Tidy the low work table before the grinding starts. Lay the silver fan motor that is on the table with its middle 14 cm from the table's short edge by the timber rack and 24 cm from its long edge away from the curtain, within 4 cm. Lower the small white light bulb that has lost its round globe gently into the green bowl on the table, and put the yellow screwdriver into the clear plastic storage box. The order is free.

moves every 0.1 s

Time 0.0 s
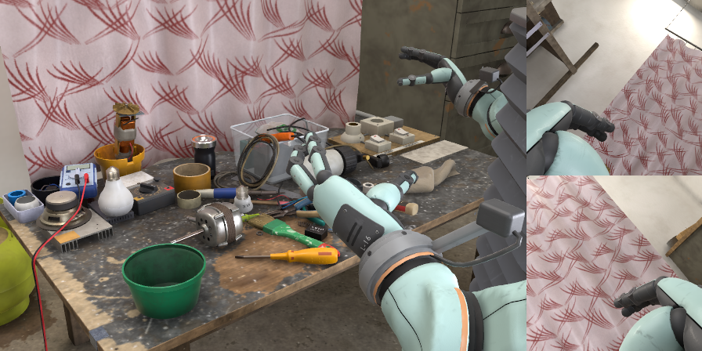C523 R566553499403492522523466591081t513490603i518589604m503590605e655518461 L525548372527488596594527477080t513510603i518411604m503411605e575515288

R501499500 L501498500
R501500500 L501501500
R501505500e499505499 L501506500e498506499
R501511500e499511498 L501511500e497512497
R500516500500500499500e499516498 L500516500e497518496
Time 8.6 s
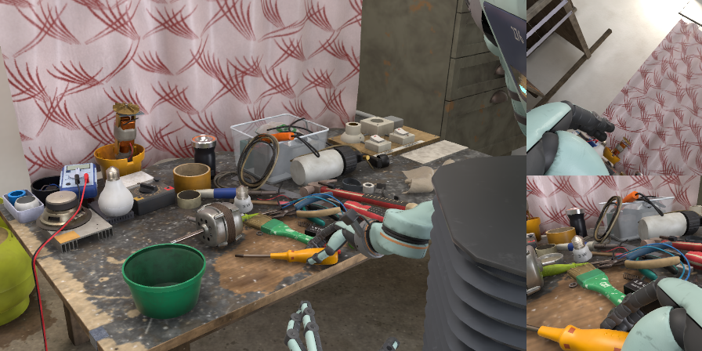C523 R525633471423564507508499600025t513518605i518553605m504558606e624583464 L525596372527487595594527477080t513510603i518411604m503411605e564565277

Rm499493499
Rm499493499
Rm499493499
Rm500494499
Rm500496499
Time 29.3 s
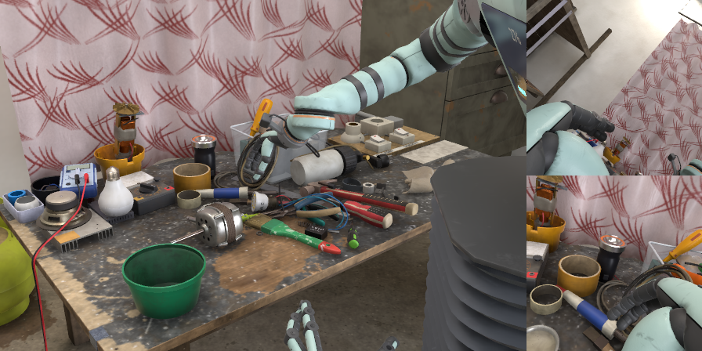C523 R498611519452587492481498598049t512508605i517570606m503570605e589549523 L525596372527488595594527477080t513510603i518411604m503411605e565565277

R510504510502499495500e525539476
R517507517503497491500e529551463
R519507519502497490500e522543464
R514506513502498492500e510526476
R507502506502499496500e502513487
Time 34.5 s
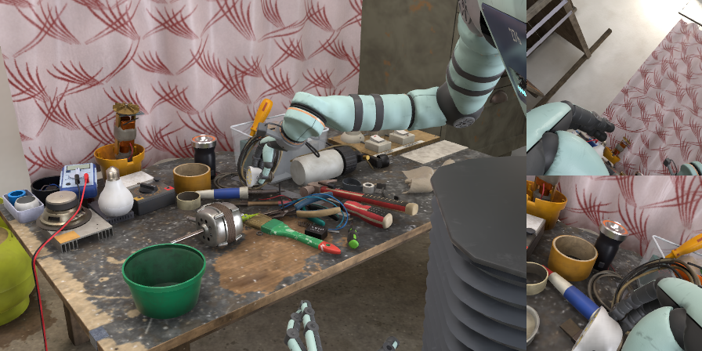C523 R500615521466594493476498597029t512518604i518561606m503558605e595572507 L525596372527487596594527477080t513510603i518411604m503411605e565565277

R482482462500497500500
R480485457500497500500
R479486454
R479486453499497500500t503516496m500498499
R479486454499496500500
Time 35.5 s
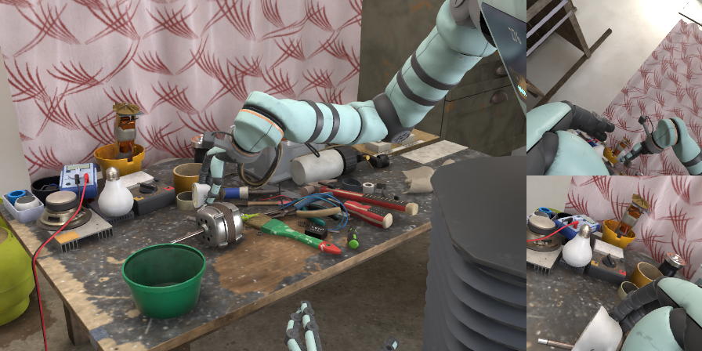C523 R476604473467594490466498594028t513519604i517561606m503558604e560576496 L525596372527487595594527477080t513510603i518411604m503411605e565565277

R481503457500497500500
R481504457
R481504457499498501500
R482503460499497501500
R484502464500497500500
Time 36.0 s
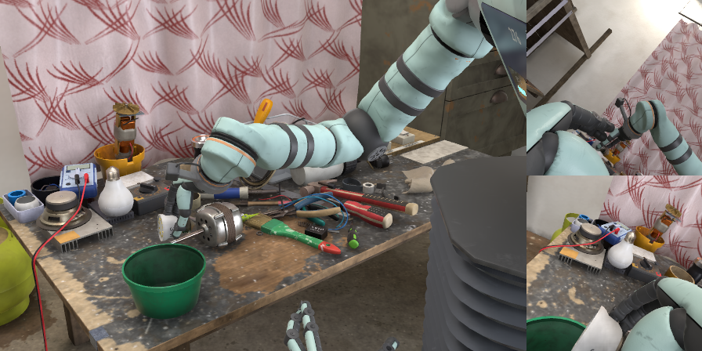C523 R465608449468594489462498593028t513519604i517561606m503558604e546578479 L525596372527487595594527477080t513510603i518411604m503411605e565565277

R489502473
R493501483499499500500
R497499491
hold
hold
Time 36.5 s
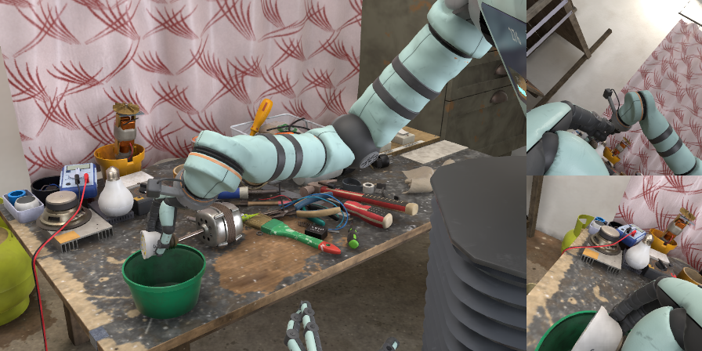C523 R461609440468594488461498592028t513519604i517561606m503558604e541578471 L525596372527487595594527477080t513510603i518411604m503411605e565565277

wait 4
R501498501
Rt501515496i500485496
hold
hold
R501502501
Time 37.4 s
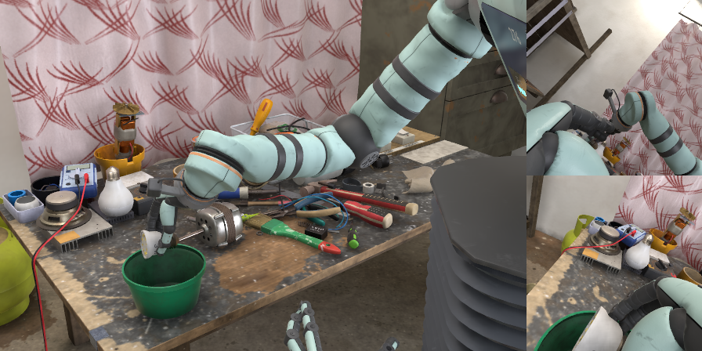C523 R461609440468594488461498592028t512518604i517560606m503558604e542578471 L525596372527487595594527477080t513510603i518411604m503411605e565565277

R501507501
R501514500
R501520500500500501500
R501524500
R501525500
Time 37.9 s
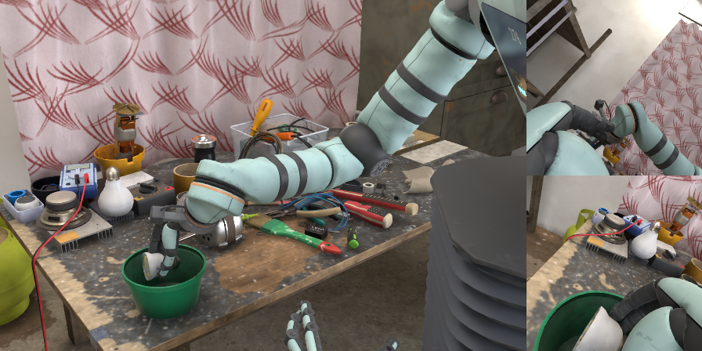C523 R461620440468594488461498592028t511518604i518560606m503558604e545581468 L525596372527487595594527477080t513510603i518411604m503411605e565565277

R501522501
R501518501
R501513501
R501509500t503516497
R501506500
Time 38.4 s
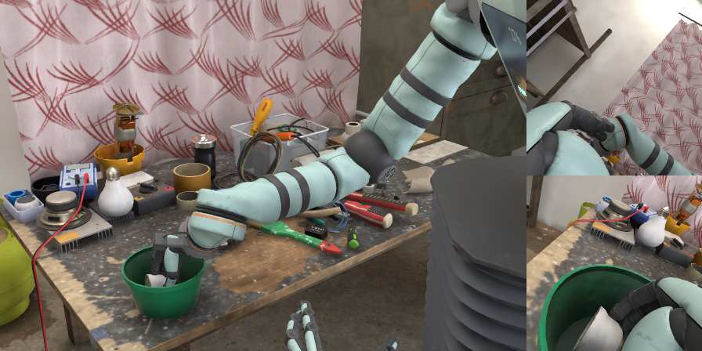C523 R461629440468594488460498592028t512518604i518560606m503558604e547583465 L525596372527487595594527477080t513510603i518411604m503411605e565565277

R500504500
R500503501
R501501501
hold
hold
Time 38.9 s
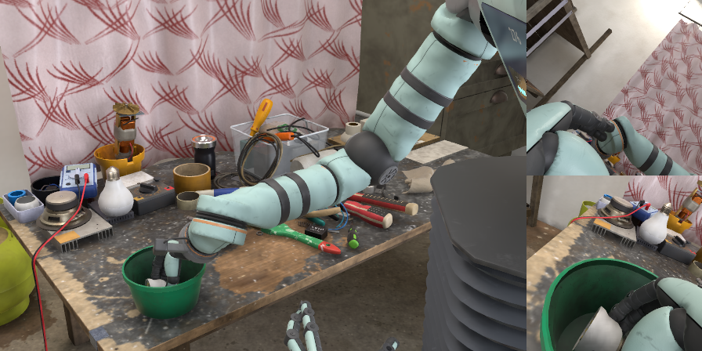C523 R461631440468594488461498592028t512518604i518560606m503558604e548583465 L525596372527487595594527477080t513510603i518411604m503411605e565565277

Rt502512498i500489498m500499500
Rt501504499i500496499m500499500
Rt500499500i500501500m500501500
Rt500499500i500501500
Rt500499500i500502500m500503500
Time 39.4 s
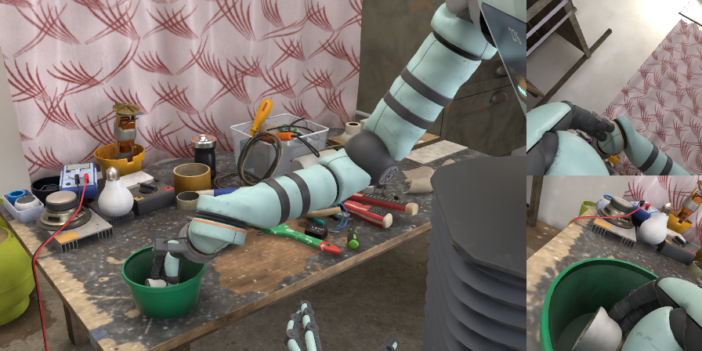C523 R461631440468594488461498592032t512516605i518562606m503559604e548583465 L525596372527487595594527477080t513510603i518411604m503411605e565565277

Rt500498500i500502500m500503500
Rt500495500i500505500m500506500
Rt501493500i500507500m500508501
Ri500505500m500507501
hold
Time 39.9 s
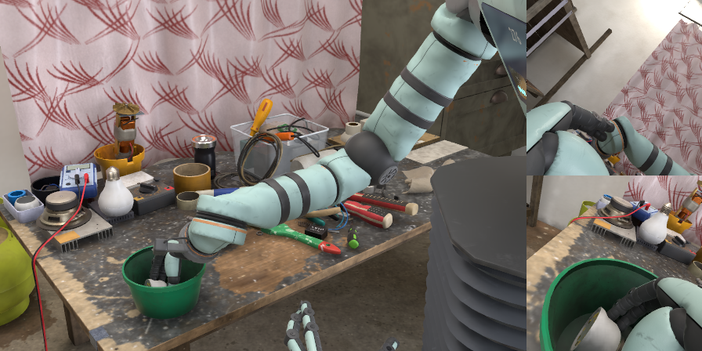C523 R461631440468594488461498592046t512510605i518569606m503568605e548583465 L525596372527487595594527477080t513510603i518411604m503411605e565565277

Rm500502500
hold
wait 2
R500498500e492494507
Re484488515
Re480484518
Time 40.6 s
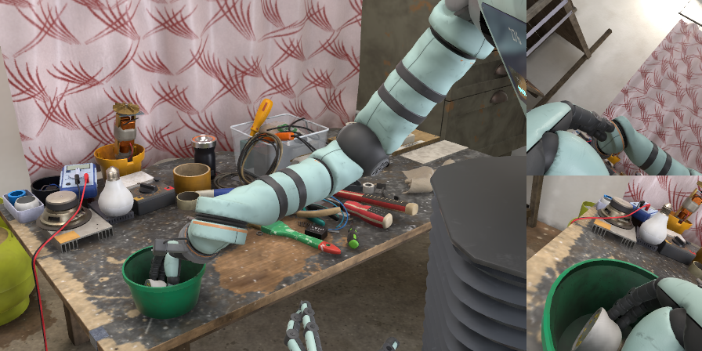C523 R461631440467594488461498592048t513509605i518569606m503569605e544580468 L525596372527487595594527477080t513510603i518411604m503411605e565565277

R501498500e479482517
R501497500t500497500i500503500m500503500e480481514
R502493501t500492500i500508500m500509500e487486510
R503486502t500487500i500514500m500514500
R503476502t500484499i500513500m500517500
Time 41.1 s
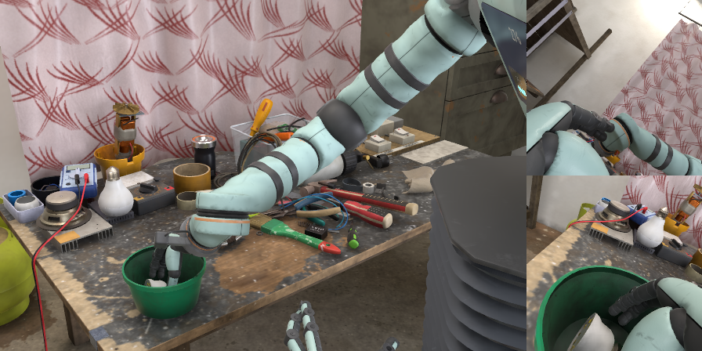C523 R462627440467594488461498592068t513500605i518580606m503580605e537573476 L525596372527487595594527477080t513510603i518411604m503411605e565565277

R505469502t500487498i500512498m500513500
R508464505500499500500
R511464509499498501500
R517470517498497502500e507488531
R523478526498496503500
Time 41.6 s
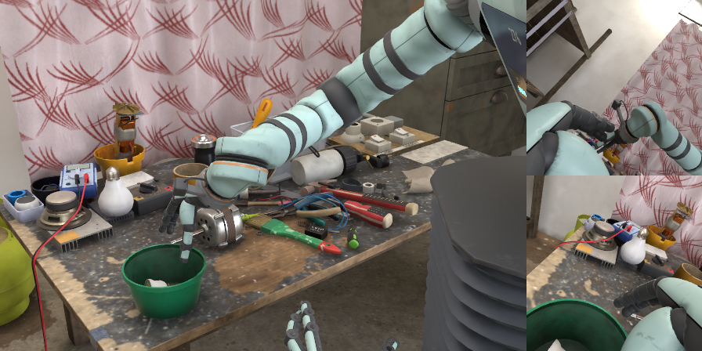C523 R469610446466593485457499590081t512489603i518589604m503590605e537566489 L525596372527487595594527477080t513510603i518411604m503411605e565565277

R528486533497495504500
R532491538496493505500
R531494541496493505500
R528496542496493505500
R521499543496493505500e547479534
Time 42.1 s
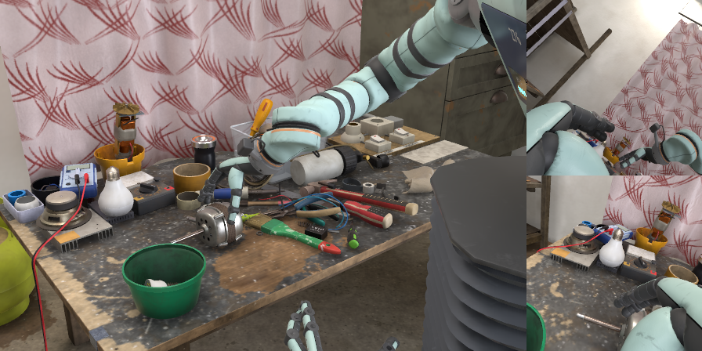C523 R484606467460588473446501584081t512489603i518589604m503590605e561561512 L525596372527487595594527477080t513510603i518411604m503411605e565565277

R515501543497493505500
R508502533498494505500e526477520
R503503522498496504500e491454520
R502503522498497502500e475441518
R503502527498498502500e489457512
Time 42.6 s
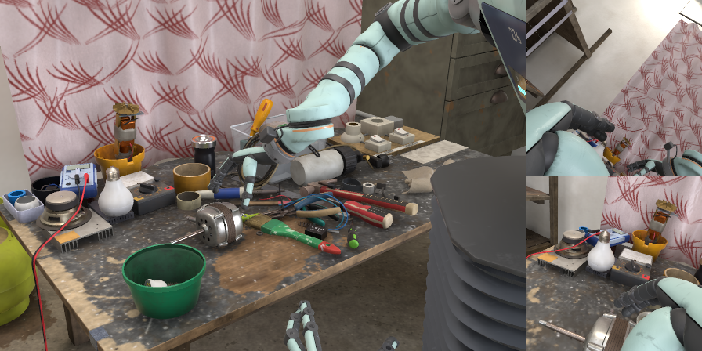C523 R487608483457583466438500579081t512489603i518589604m503590605e568539525 L525596372527487595594527477080t513510603i518411604m503411605e565565277

R504502530498497503500
R503503534498495503500
R503503530498496503500
R503502520498497502500
R502500511
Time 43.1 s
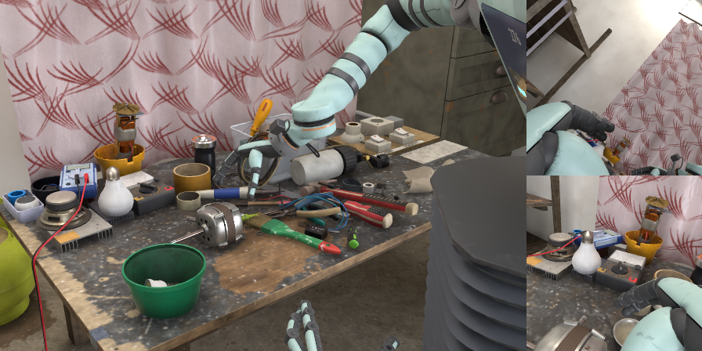C523 R489610498456580460433500574081t512489603i518589604m503590605e573530528 L525596372527488596594527477080t513510603i518411604m503411605e565565277

R501499503500500501500
hold
hold
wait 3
R500498499
hold
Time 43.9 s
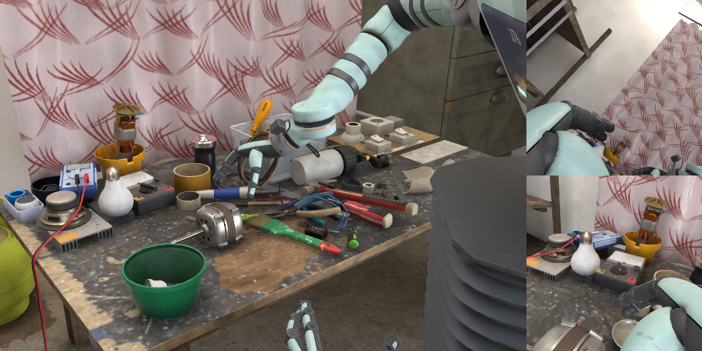C523 R488610498455580460433500574081t512489603i518589604m503590605e574530528 L525596372527487596594527477080t513510603i518411604m503411605e565565277

hold
R501498499
hold
hold
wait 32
R499502498
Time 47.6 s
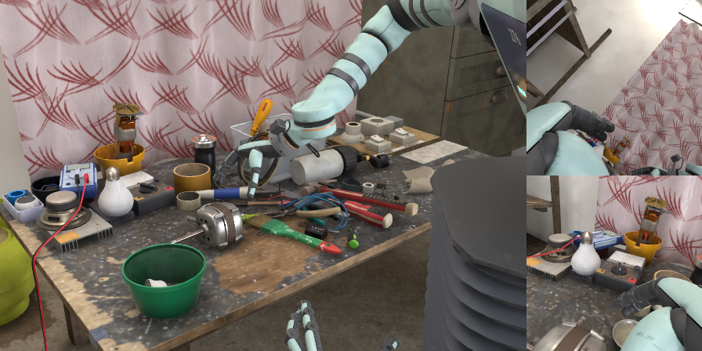C523 R488610497455580460433500574081t512489603i518589604m503590605e573530528 L525596372527487596594527477080t513510603i518411604m503411605e565565277

R497506496
R494511494
R492515492
R491518491
R490519490
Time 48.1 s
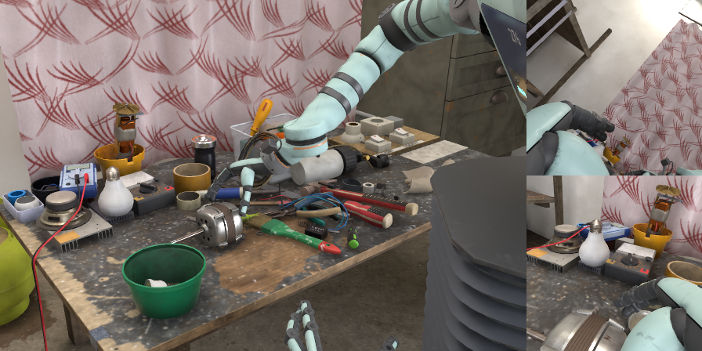C523 R484619494455580460433500574081t512489603i518589604m503590605e570539526 L525596372527488596594527477080t513510603i518411604m503411605e565565277

R491516491
R493513493
R495511495
R497508495
R498505496
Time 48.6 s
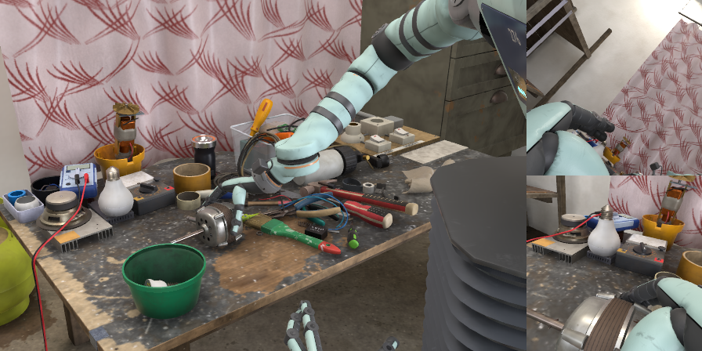C523 R480626490455580460433500574081t512489603i518589604m503590605e567548522 L525596372527487596594527477080t513510603i518411604m503411605e565565277

R498502498
hold
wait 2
R501499500
hold
hold
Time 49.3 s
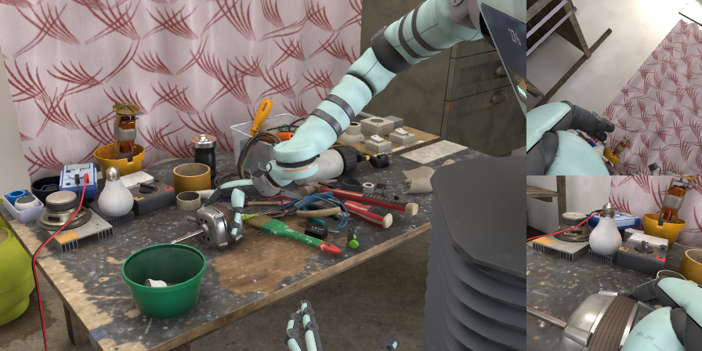C523 R480627490455580460433500574081t512489603i518589604m503590605e566549521 L525596372527487596594527477080t513510603i518411604m503411605e565565277

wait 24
Rt500510502i500492501m500495500
Rt500511502
Ri500492501
Rt500502501i500501501m500495500
hold
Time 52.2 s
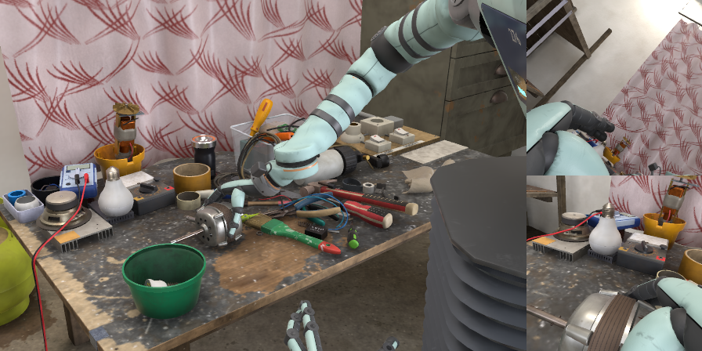C523 R480627490455580460433500574077t512495604i518584605m503584605e566549521 L525596372527487595594527477080t513510603i518411604m503411605e565565277

Rm500495500
Rt500502501i499498501m500495500
Ri499500500m500495500
Rt500503501m500495500
Rt500509502i499497501m500499500
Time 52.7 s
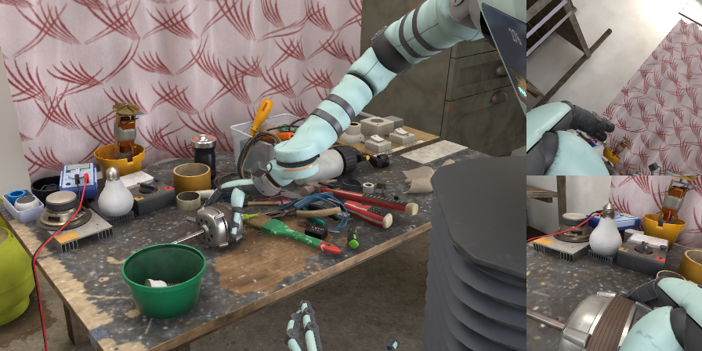C523 R480627490455580460433500574081t512490603i518589604m503578605e567549521 L525596372527487595594527477080t513510603i518411604m503411605e565565277

Rt501527504i499484504m500494500
Rt501543501i499473504m500488499
Rt502550497i499468503m500484498
hold
Rm501484498
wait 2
R500497501
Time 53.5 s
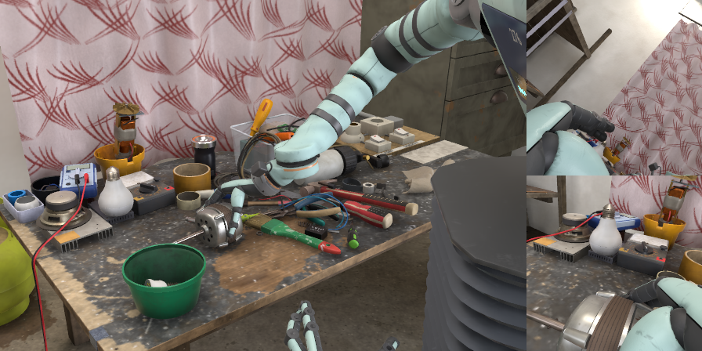C523 R480627490455580460433500574073t512495605i519584606m503578606e567549521 L525596372527487595594527477080t513510603i518411604m503411605e565566277

R499493500
R495487498
R491481495
R484478490499500501500
R477478486t507546496m501483497e478495494
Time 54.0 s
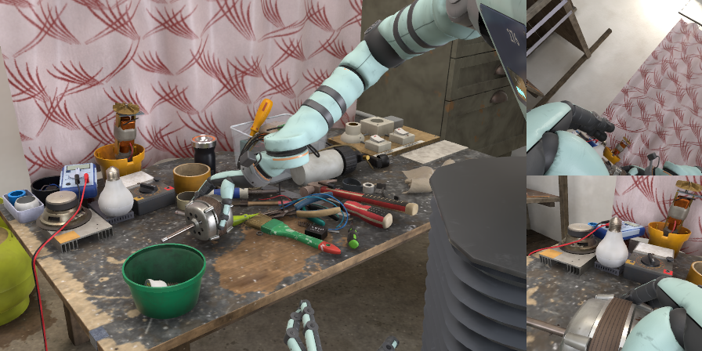C523 R474621487455579459433500574073t508496604i519584606m502578606e563546521 L525596372527488596594527477080t513510603i518411604m503411605e565565277

R471484482499500502500e463490490
R467490480499500502500t509546496e448481484
R466495480499500501500e440475477
R466496480499500501500e437469467
R469497481e437467458
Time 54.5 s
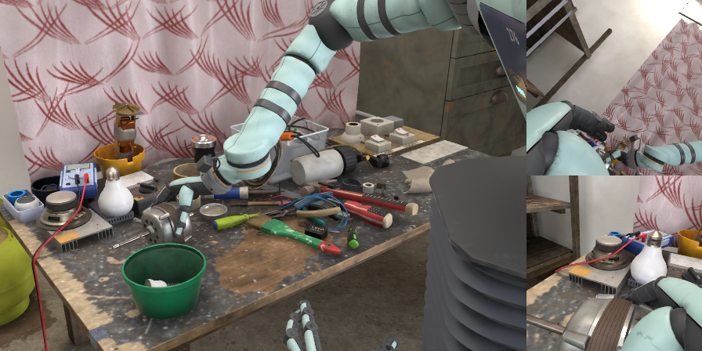C523 R455620475453577457433501574073t511496605i519584606m502578606e536536511 L525596372527487596594527477080t513510603i518411604m503411605e565565277

R473497484500500500500e438464445
R478500488500500500500e441466429
R478498493500500502500e457480432
R482500495e479502458
R492507496e493514480
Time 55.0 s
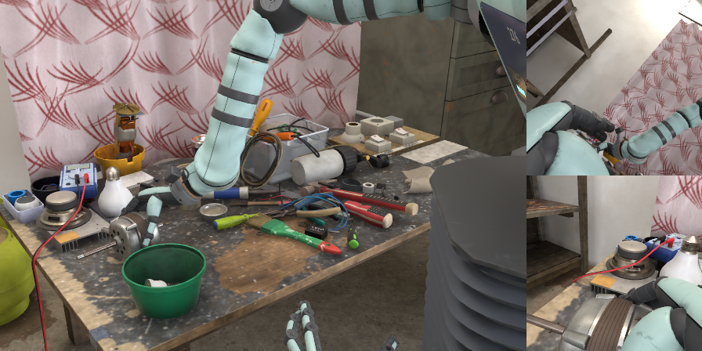C523 R443622470452576456433500574073t511496605i519584606m502578606e512523482 L525596372527487595594527477080t513510603i518411604m503411605e565565277

R500510499e498516491
R502507499i497472502
R502503500
R502499500
R502498500
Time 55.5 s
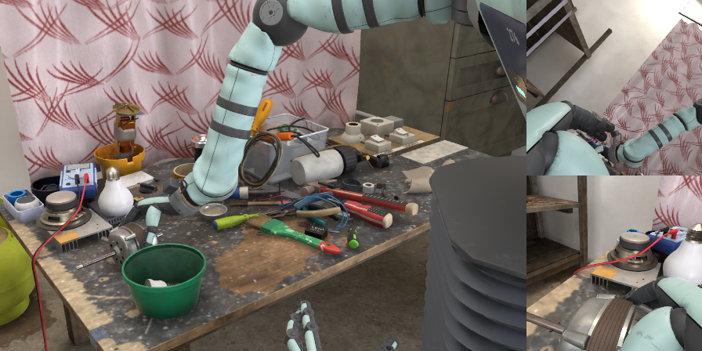C523 R443626470452576457433500574073t512496605i517584606m501578606e511528479 L525596372527487596594527477080t513510603i518411604m503411605e565565277

hold
hold
hold
R501499500t502526501i499485502m502491499
Rt500502500i500499500m500499500
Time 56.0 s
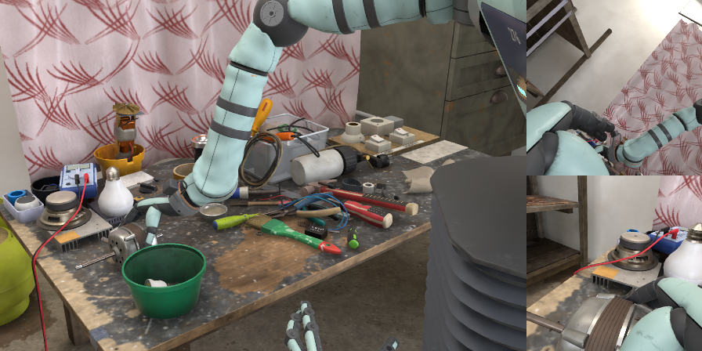C523 R443626469452576457433500574073t513495604i517583606m502578606e511528479 L525596372527487595594527477080t513510603i518411604m503411605e565565277

Rt499499500i500501500m500501500
Ri500503499m500502500
Rt500499500m500503500
Rt500500501m500503500
Rt500499500i499501500m500509500
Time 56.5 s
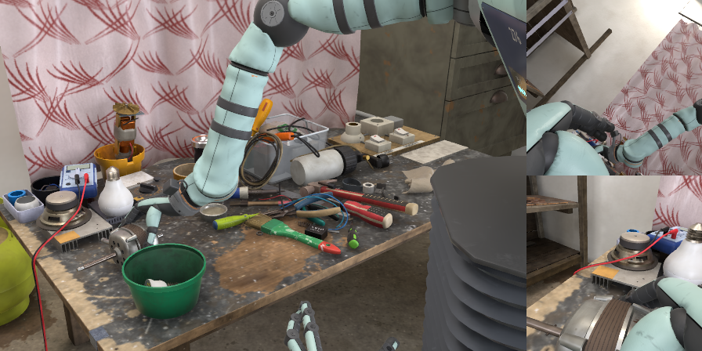C523 R443626469452576457433500574081t513488603i518585606m501581606e511529479 L525596372527487595594527477080t513510603i518411604m503411605e565565277

Ri499503499m501509500
Rt500503501i500504499
Ri500504498m502503499
Rt500504501i500503499
Rt500503501i500501500
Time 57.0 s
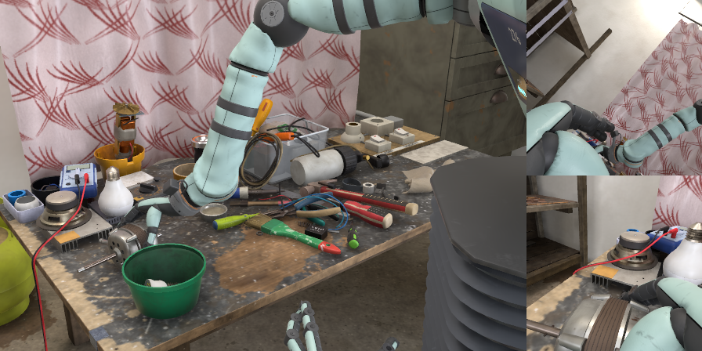C523 R443627469452576457433500574081t513489603i518590604m503589605e511529479 L525596372527487595594527477080t513510603i518411604m503411605e565565277

hold
hold
R501498500
R502495501
R504490503
R507483506e502487511
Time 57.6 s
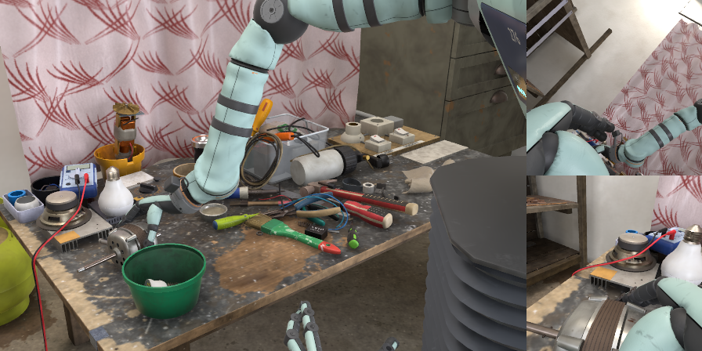C523 R444625470452576457433500574081t513491604i517589604m504590605e511527480 L525596372527487595594527477080t513510603i518411604m503411605e565565277

R510477508t500499500e505482519
R512472510500500500500e510479526
R513469511e514478531
R513465511500500500500e518477532
R513463512e521475531
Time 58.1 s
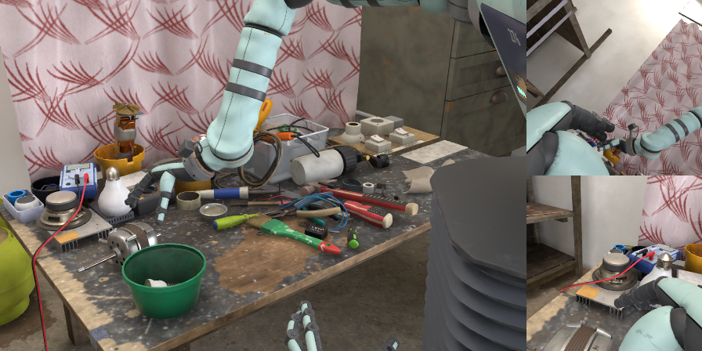C523 R450610475452577457433500575081t513490603i517589604m504590605e518514495 L525596372527487595594527477080t513510603i518411604m503411605e565565277

R512463511
R511468509e512475512
R508476507e507480505
R505485504e503488501
R503492502
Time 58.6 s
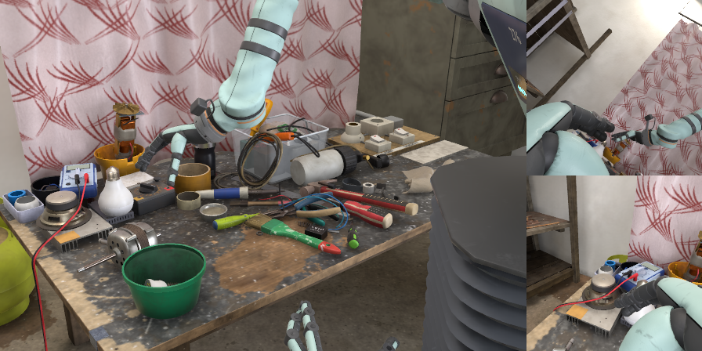C523 R455596480452576457433500574081t513490603i517589604m504590605e525501502 L525596372527487595594527477080t513510603i518411604m503411605e565565277

hold
hold
hold
hold
hold
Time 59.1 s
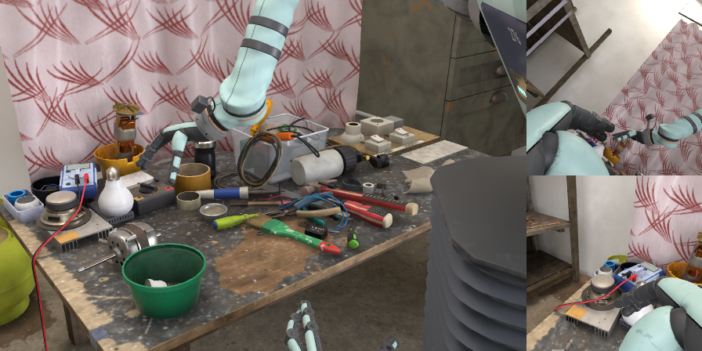C523 R455595480452577457433500574081t513490603i517589604m504590605e525500502 L525596372527487595594527477080t513510603i518411604m503411605e565565277

hold
hold
hold
